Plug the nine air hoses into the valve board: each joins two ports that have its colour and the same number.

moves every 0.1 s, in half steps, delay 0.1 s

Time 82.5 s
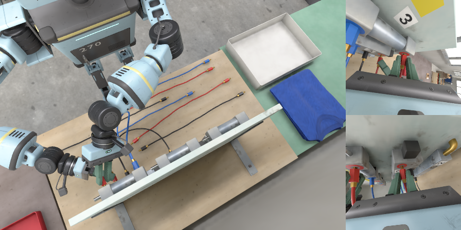C572 R451696261593527475469594484015e335656305 L445670257486559420432436464015e498641363

R510500480 L523500453492496497500
R515500474
R518500469499502497500 L520500458
R519500467498504496500 L514500475493498500500
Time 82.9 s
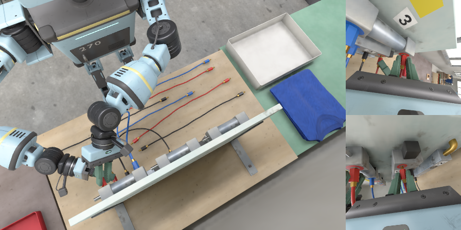C572 R452696260593527475469594484015e337655305 L445670256487559421431437464015e497641363

R519500467497504498500 L505498492494500501500
R519500463 L502498494
R520500465498508499500
R520500465
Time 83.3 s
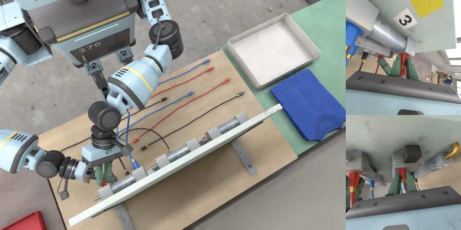C572 R452696258594526476470594484015e338655304 L445671256487558420432436464015e498641363

R518500469 L502498494499502502500
R508500484498504499500 L501498498
R500500500500502500500 L500498500
R498500503
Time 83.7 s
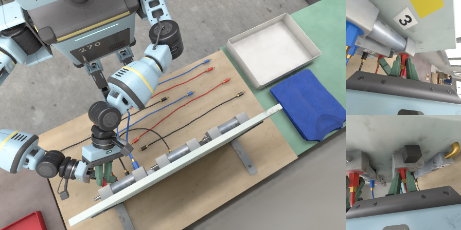C572 R452696258594526476470594484015e337655305 L446670256487558420432436465015e499640364

L502498501
hold
hold
L505500492
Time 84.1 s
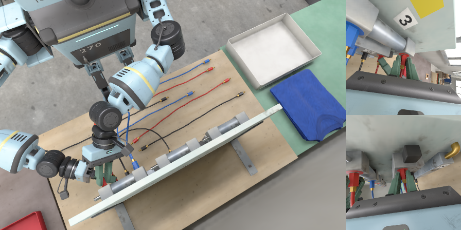C572 R452696258593526475470594484015e336656305 L446670256486558420432436465015e499640364

L510500485497498501500
L511500479496498500500
L515500474495496497500
R498500503500498500500 L516500468
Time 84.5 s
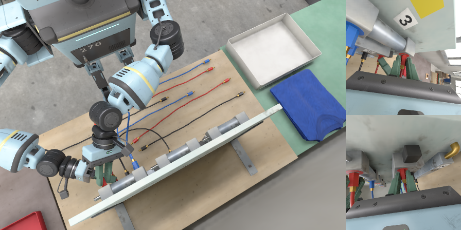C572 R452696258593526474469594484015e337656305 L446670256487559420432436465015e498641363

L519500463494496498500
L522500459491496499500
L523500458
L523500458
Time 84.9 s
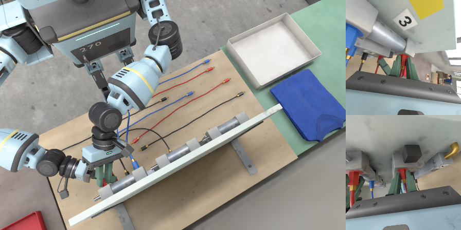C572 R452696258593527474469594484015e337656305 L446671256487559420432436465015e497641363

L521500461
L510500480494496498500
L502500501496498500500
L500500504497500501500
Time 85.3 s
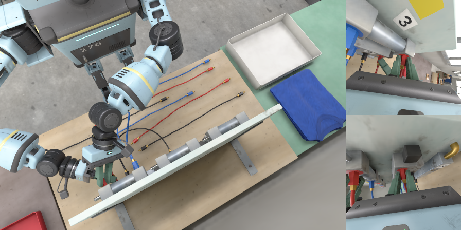C572 R452696258593526475470594484015e336656305 L446671256487558420432436465015e499640364

L498498503
L498498503
hold
R498500503
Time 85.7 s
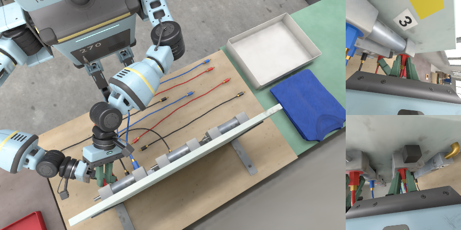C572 R452696258593526475470594484015e336656305 L446671256486558420432436465015e499640364

hold
R498500503500500500510 L500498504500500500510
R498500503500500500509 L498498506500500500509
hold
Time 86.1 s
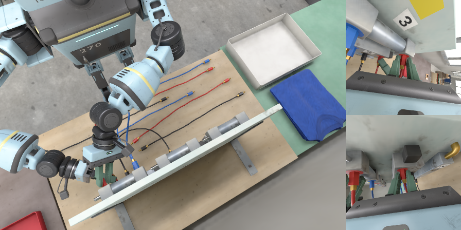C572 R452696259593526475470594484023e336656305 L446670256486558420432436465024e499640364

hold
L501502498
hold
Re506488499
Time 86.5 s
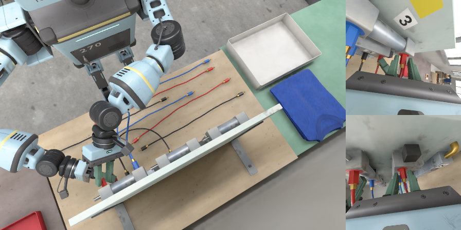C572 R452696259593526475470594484024e336656305 L446670256486558420432436465024e499640364

hold
Re507480500
hold
R498498503e504486500 L500500504
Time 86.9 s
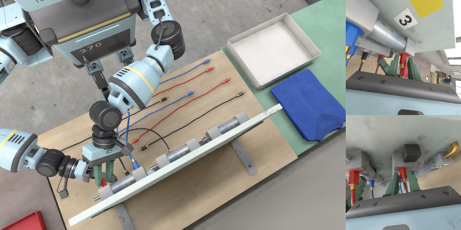C572 R452696259593526475470594484024e337653305 L446670256486558419432436465024e499640364

R489500510e490494505 L497498512
R480496520e472506510 L494492524
R466496530e456514517 L487488542
R455494540 L483484556e526468522
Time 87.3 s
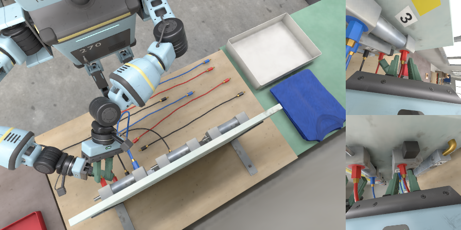C572 R448696263593526475470594484024e332653307 L444669262486558420432436465024e502637366

R449492546 L480474561e521460523
R447494549 L477470561e514458523
R445500548501500503500 L475468557e509464520
R443500540500502504500 L478466552503498499500
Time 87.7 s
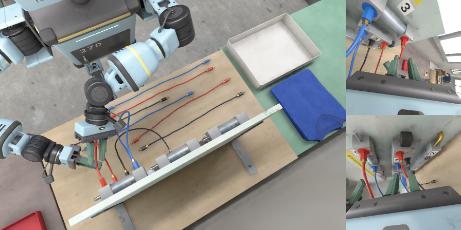C572 R437694272593526475470594484024e321655313 L440664273486558419432436466024e506631370

R443502530498504511500 L483472544505494496500
R447502516496504514500 L490480534505494496500
R460498503496506514500 L496490524503494495500
R470500495496506514500e488482518 L505498515503494495500
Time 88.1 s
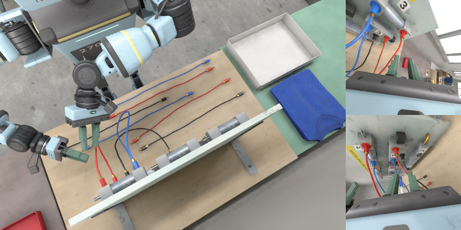C572 R425694277590533470461590482024e309650323 L437658283492560420431439461024e505623373

R474502495497506515500e485496516 L503500509506494494500
R469502497497506515500e481512519 L502500511506492494500
R457500493494508520500e468526527 L505496518505490492500
R444502490493512526500e467538529 L509500523507486490500
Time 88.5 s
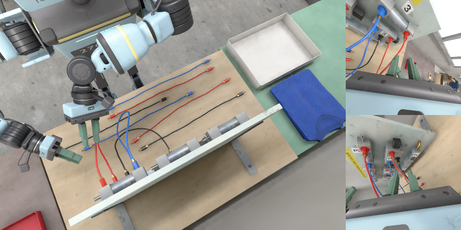C572 R418695276583543465449584482024e304652327 L438658286499563423431444454024e502621374

R439498487492514531500e470538528 L511500524509484489500
R438500486492514531500e475530524 L508500524509486489500
R438502486492514531500e481524521 L508500524509486489500
R439498487492512531500e486516517 L510498525509484489500
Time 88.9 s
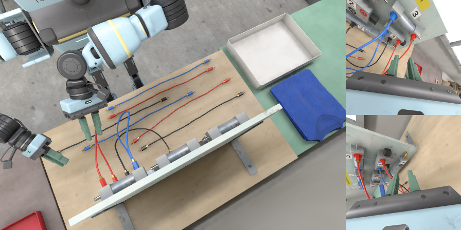C572 R404694272567557453430569483024e299660333 L440658291513568428432453443024e498617375

R445500489493512529500e490512512 L509500523509486489500
R453500488494512524500 L507498519507488490500
R465500492495508518500 L506500513504492493500
R477498495497504512500 L505500508503494495500
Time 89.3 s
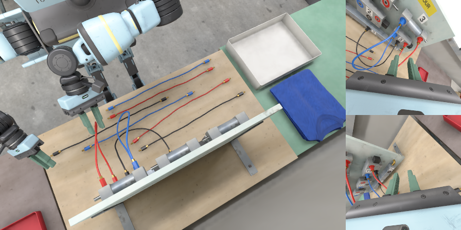C572 R394694270552566446417554486024e297662335 L442658295524570433435460435024e494615376

R491500496
R497500498499502502500 L502500501
hold
hold
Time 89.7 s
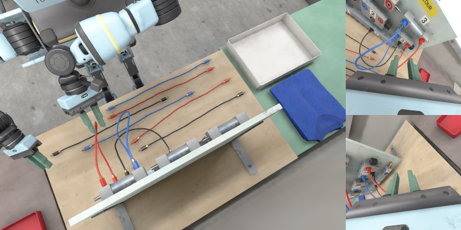C572 R392694270550567444416552487024e297662336 L443658295526570434435462434024e493614376

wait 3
B499501500
B498506500
B496514500
B493521501
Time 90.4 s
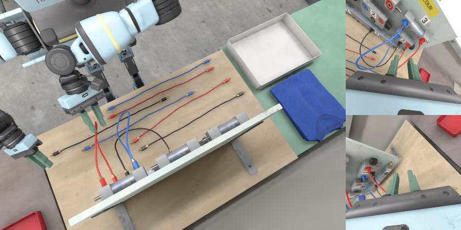C572 R394695271550567444416552487024e299662338 L444658297526570434435462434024e495614378

B491527501
L502498504 B490530501
B490532500
B489533501
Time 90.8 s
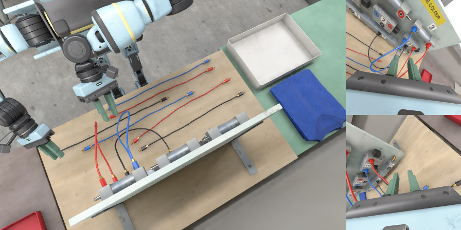C572 R404694281550567444416552486024e308662347 L454658307526570434436462434024e505614388

B490532501
B491528501
B492523500
B494517500
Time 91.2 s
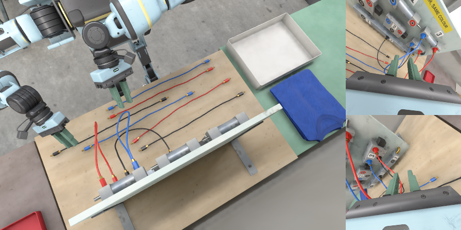C572 R414694291550567444416552486024e318662356 L464658317526570434436461434024e514614397

B497511500
hold
hold
hold
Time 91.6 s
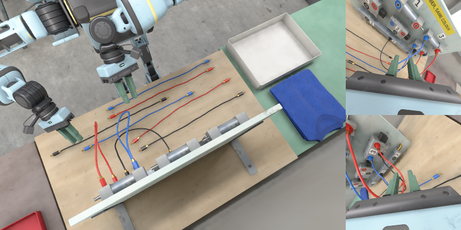C572 R416694293550567445416552486024e320662358 L466658319526570434436462434024e516614399

hold
hold
R502500501
hold
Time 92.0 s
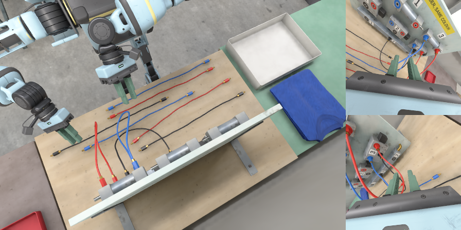C572 R416694293550567445416552486024e320662358 L466658319526570434436462434024e516614399

hold
hold
hold
R499494509503502502504 L511506505500496500497
R497486519508502505500 L525516509503492499500
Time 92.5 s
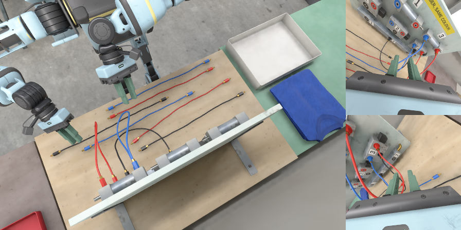C572 R415694293550567445415552487024e320662358 L466658319527570434436462434024e517614399

R496476536513504509500 L542528516506484499500
R495466552518506512500 L560540522508478498500
R493460562525506514500e509480487 L571546527508474498500
R494456565526508515500e515476481 L579552529510472499500
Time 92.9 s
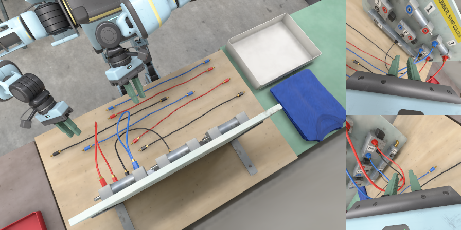C572 R414688301543576451412547495028e321659357 L477665323535572441445465424021e522616400

R497460567527508517500e520472473 L582554532511470498500
R505464565525510516500e527466470 L582552532511470498500
R523482560519512515500 L583554530510472499500
R542500553515514514500 L583556530510472499500
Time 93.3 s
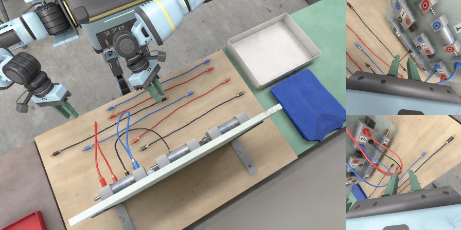C572 R414680316530588463407536510028e327651351 L494677329548576456463472412021e530619401

R564518549510518514500 L584552528509474497500
R578532546506520513500 L582554527509474497500
R584538543503520514500 L582554527508474498500e533518507
R585538541501520513500 L581554529508474498500
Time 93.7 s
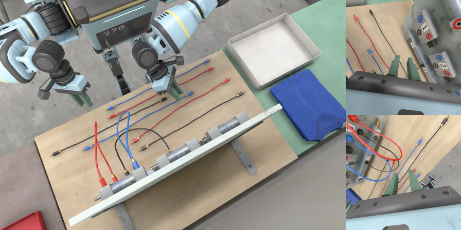C572 R428684326516593466406525524028e347639338 L513688335557577472481479404021e538624402

R585538538502520511500e632454454 L581552529508474498500
R583540534502520511500e636460467 L581552529508474498500
R580546521500518512500 L582554527508476498500
R577554507496516514500 L582556527508478498500
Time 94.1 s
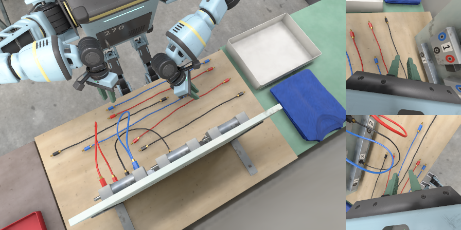C572 R447693334502594466409516538028e377631330 L531700342562578488500485401021e546630404

R571558489491516513500 L581554526507478500500
R567562474490514512500 L580556528507480500500
R565568466489514514500 L580558528507480497500
R564568463487514516500 L578556527507480497500
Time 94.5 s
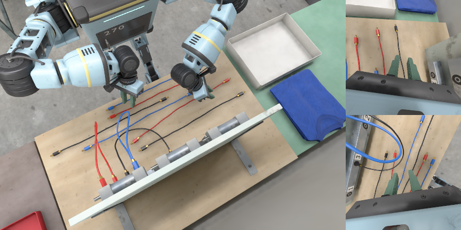C572 R462707331487591461413509548028e403636328 L549712348563578503515491402021e554637406

R565566461487514513500e604538515 L579556525506482499500
R565568461487514513500 L581558529506482499500e535550516
R565568461487512516500 L581556529506480499500e533556515
R565566461487512516500 L580556528507480500500e526552512
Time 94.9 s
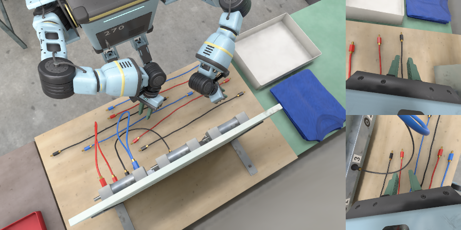C572 R474720324474586455417504556028e420643331 L564723352563577514528494404021e559645408

R561564461487512513500 L576554526506482499500e525558514
R557560460488512511500 L570550524506484499500e520554513
R545550460492510509500 L558540521506486499500
R528536461495506508500 L543530514504490498500
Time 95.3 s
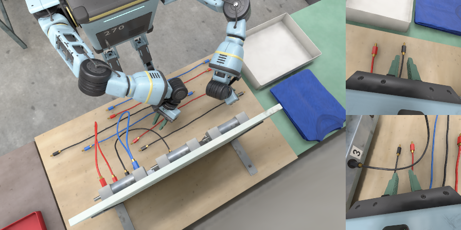C572 R489736315459577451424501565028e444662343 L583736359560575528543499410021e565659411

R513520465495502504500 L524516506
R502510475 L508508503500498500500
R498502484500500500500 L502500501
hold
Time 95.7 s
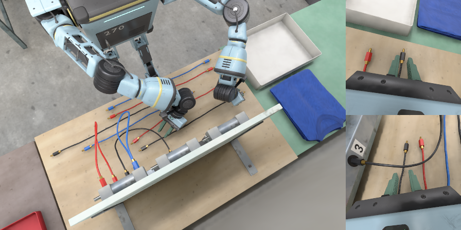C572 R492739309456574450425500566028e447666345 L587740360559575531546500411021e565661411

R500500500500500500500
hold
hold
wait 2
L503504502
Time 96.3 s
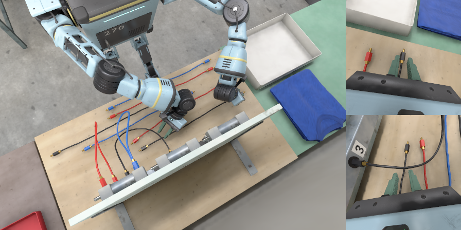C572 R492740308456574450425500566028e447666345 L587740360559575531546500411021e565660412

L508510505
L515518510501498498500
L517524511e506522506
L513526509500498500500e507528507
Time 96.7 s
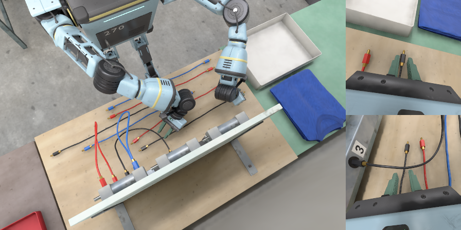C572 R492740308456574450425500566028e447666345 L590743362559574532547500412021e566663412

L508526505e504526505
L505520503e501518503
L503512499
hold
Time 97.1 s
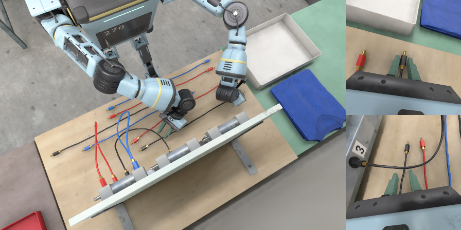C572 R492739308456574450425500566028e447666345 L591747363559574532547500412021e566667413

hold
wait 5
L500502500500500500479
hold
hold
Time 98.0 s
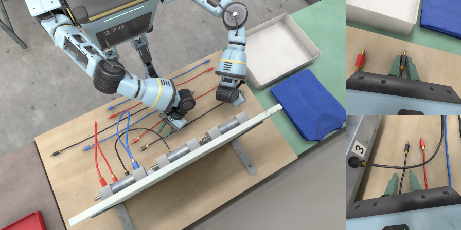C572 R492740308456574450425500566028e447666345 L591747363559574532547500412015e566667413

L500502500
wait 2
L503498502
L510494507
L523488512
L533484519
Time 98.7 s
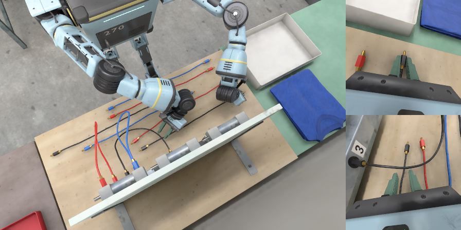C572 R492740308456574450425500566028e447666345 L593747363559574532547500412015e567666414

L543484525
L550486530
L551490531
L546492528
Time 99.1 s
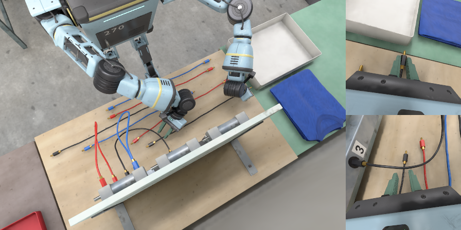C572 R492739308456574450425500566028e447666345 L603743369559574532547500412015e572664421

L535494520
L523496512
hold
hold
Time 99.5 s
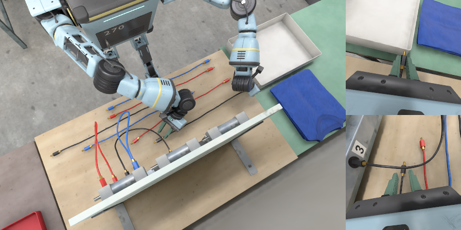C572 R492739308456574450425500566028e447666345 L609742373559574532547500412015e573664424

L500500500
hold
L500500500
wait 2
R497504493500498500500
R493510488500496500500
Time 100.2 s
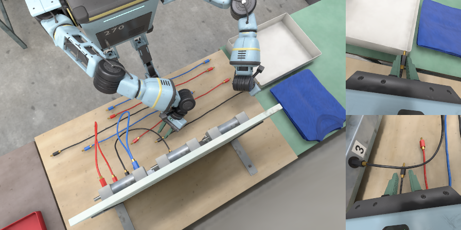C572 R492740308456574450425500566028e447666345 L610742373559574532547500412015e574664424

R488518485500494500500
R486524481500494500500e484516485
R489526484500496500500e483526486
R492526490
